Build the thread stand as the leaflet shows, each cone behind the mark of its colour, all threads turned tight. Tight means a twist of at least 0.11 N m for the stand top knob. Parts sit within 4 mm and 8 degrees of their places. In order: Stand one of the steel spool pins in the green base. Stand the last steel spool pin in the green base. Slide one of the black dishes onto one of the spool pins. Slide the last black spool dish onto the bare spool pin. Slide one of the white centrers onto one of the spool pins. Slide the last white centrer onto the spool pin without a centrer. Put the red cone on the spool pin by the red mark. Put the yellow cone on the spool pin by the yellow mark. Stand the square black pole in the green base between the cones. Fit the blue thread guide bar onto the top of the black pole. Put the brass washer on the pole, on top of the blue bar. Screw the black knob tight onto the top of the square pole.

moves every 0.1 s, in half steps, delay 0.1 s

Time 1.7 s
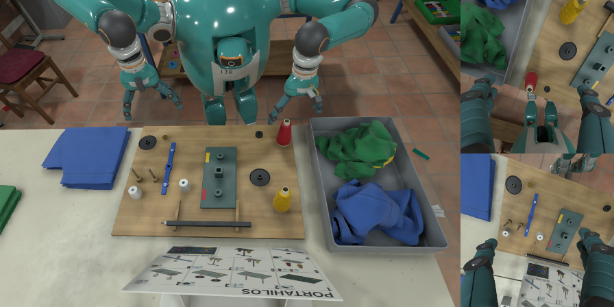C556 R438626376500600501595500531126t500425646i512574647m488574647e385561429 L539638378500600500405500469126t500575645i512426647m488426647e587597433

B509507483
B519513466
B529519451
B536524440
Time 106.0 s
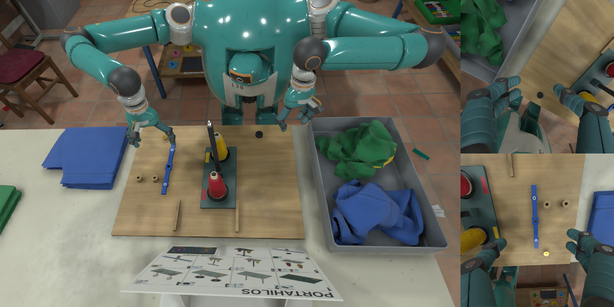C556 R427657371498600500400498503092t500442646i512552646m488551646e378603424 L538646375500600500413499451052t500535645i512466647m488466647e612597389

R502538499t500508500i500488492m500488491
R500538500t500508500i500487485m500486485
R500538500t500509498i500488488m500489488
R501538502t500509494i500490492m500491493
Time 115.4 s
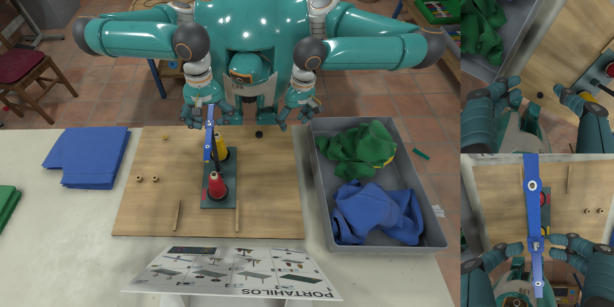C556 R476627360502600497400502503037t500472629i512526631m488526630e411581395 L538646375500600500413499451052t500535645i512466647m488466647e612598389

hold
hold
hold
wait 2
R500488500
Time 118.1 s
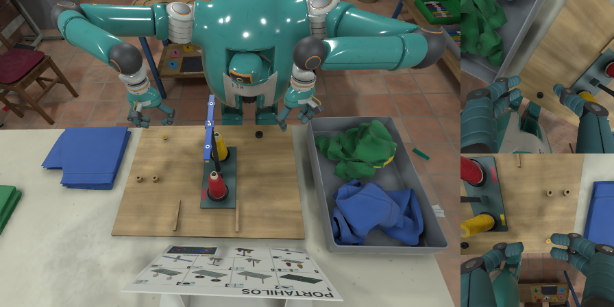C556 R431646380500600500400500503038t500472629i512527631m488527630e378588430 L538645375500600500413499451052t500535645i512466647m488466647e612598389

B494493500
B488485499
B483477499
B478472499
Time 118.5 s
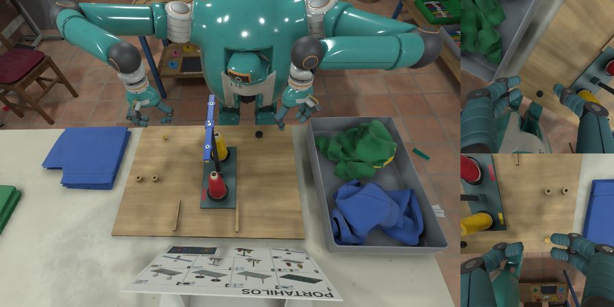C556 R427646383500600501400500503038t500472629i512527631m488527630e372588435 L535646378499600500413499451052t500535645i512466647m488466647e606598393

B476469499
B475468498
B476469498
B478473499
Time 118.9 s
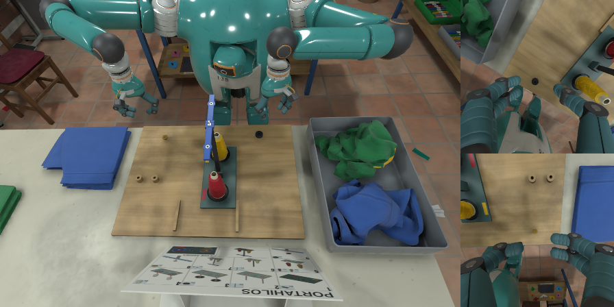C556 R415646393500600500400500504038t500472629i512527631m488527630e362588444 L522645388499600500413499451052t500535645i512466647m488466647e596598401

B483478499
B488485499
B494493500
hold
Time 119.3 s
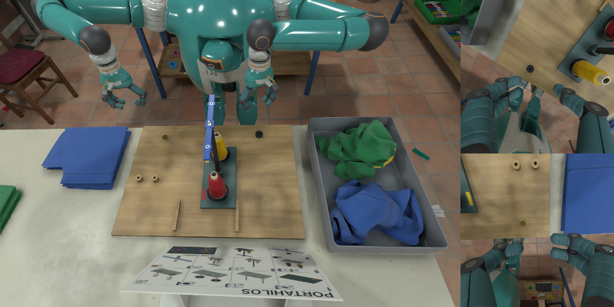C556 R405646402500600500400500504038t500472629i512527631m488527630e352588453 L512645397500600499413500451052t500535645i512466647m488466647e586598409

hold
hold
hold
hold
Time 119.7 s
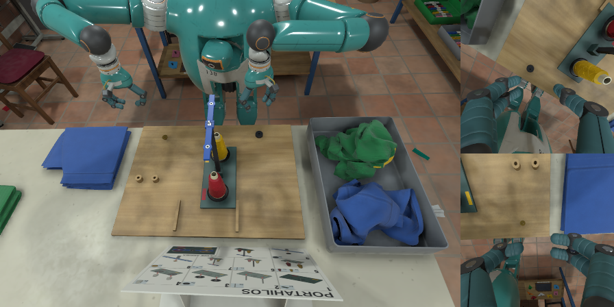C556 R405646402500600500400500504038t500472629i512527631m488527630e352588453 L513646396499600500413499451052t500535645i512466647m488466647e586598410

hold
hold
R512528503t500502500i500499499 L526500499500484500500t500499500m500501500
R525556506499500503500t500504500i500497499m500498500 L550500499500468500500t500493499i500505499m500506499
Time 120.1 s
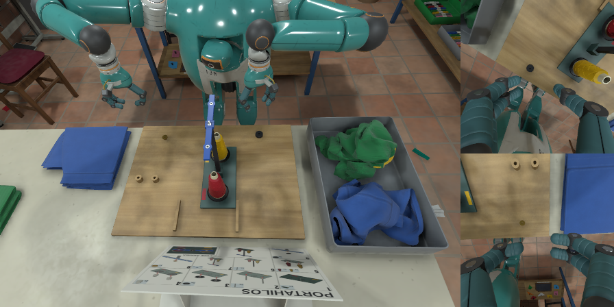C556 R405646402500600500400500504038t500472629i512527631m488527630e352588453 L512646397500600500413499451052t500535645i512466647m488466647e586598410

R533574509t500502500i500499499m500499500 L565500496500462500500t500497500i500503500m500504500
R537582509499500503500t500503499i500498499m500498499 L566500495500462500500t500493499i500506499m500506499
R537588509499498503500t500499500i500500501m500499500 L566500495500462500500t500486497i500512498m500512498
R537586509499498503500 L566500495502462499500t500501500i500501500m500499500
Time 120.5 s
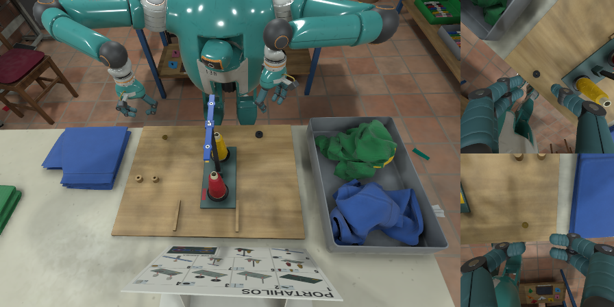C556 R411660403498600500400498504033t500475629i512525630m488526630e354593447 L525646396499600499428499431043t500530645i512469646m488470647e596597418

R536582510501500502500i500500501e521536455 L563500497502464499500t500505501
R530578508501500502500 L554500497500468500500m500494501
R520566504 L530500499499480498500i500497501
R510552502 L509500500
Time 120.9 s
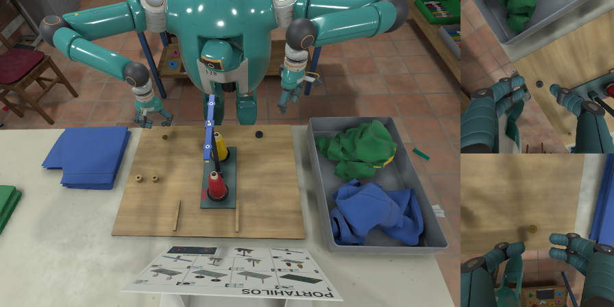C556 R418678405495600501400495504034t500474629i512525631m488525630e357601437 L538646395499600500449500414041t500530645i512471646m488471646e605595428

R501528502
R500510500
hold
hold
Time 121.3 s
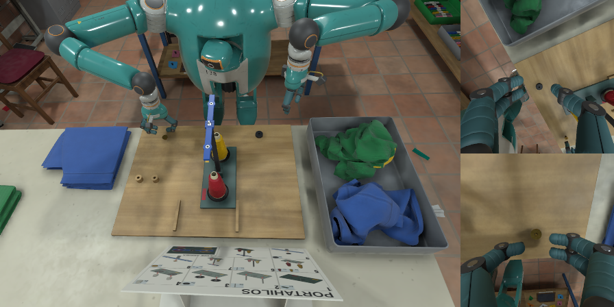C556 R419686405495600500400495504034t500474629i512525631m488525630e358606435 L539646395500600500452500412043t500531645i512470647m488470646e606595429

R500516500
R500532500
R500536500
R500532500
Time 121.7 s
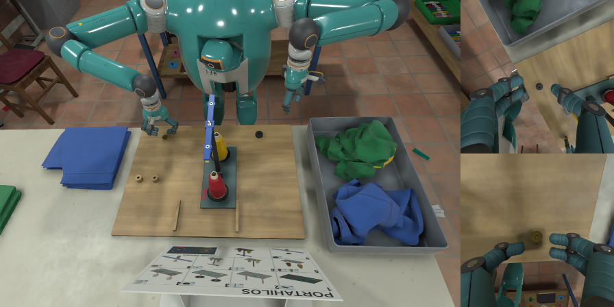C556 R419690405495600500400495504034t500474629i512525631m488525630e359609434 L539646395500600500452500412043t500531645i512470647m488470646e605595429

R500524500
R500518500
hold
hold
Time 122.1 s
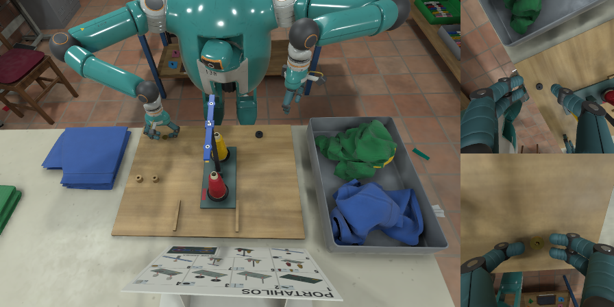C556 R419695405495600500400495504034t500474629i512525631m488525630e359611434 L539646395500600500452500412043t500531645i512470647m488470646e605595429

R500500500
hold
Rt500504500i500495499m500496500
Rt500505500m500495500
Ri500495499
Rt500503500i500495500m500495500
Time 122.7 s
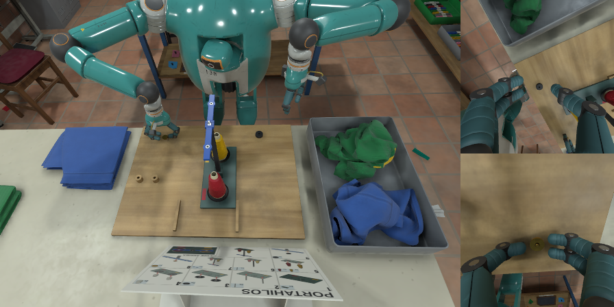C556 R419695405495600500400495504028t500476629i512522630m488522630e359611434 L539646395500600500452500412043t500531645i512470647m488470646e605595429

Rt500502500i500495500m500495500
Rt500502500i500496500m500495500
Rt500503500i500495500m500495500
Rt500504500i500495500m500495500
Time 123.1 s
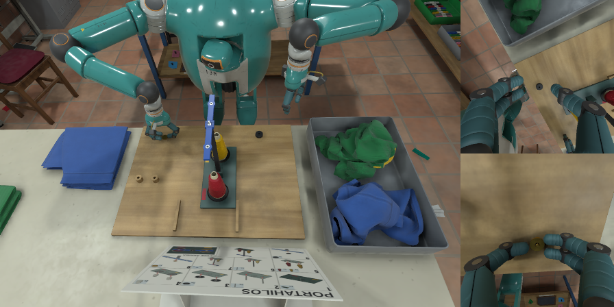C556 R419695405495600500400495504020t500480629i512516630m488517630e359611434 L539646395500600500452500412043t500531645i512470647m488470646e605595429

Rt500504500m500495500
Rt500504500i500495500m500495500
Rt500500499i500499500m500500499
Rt500502498i500498498m500498498
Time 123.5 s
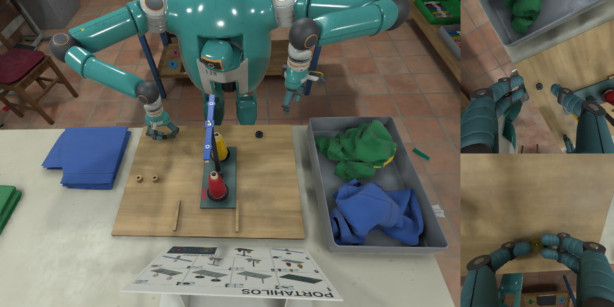C556 R419695405495600500400495504013t500482630i512513631m488513631e359611434 L539646395500600500452500412043t500531645i512470647m488470646e605595429

hold
Rt500504498i500497498m500497499
Rt500504499
hold
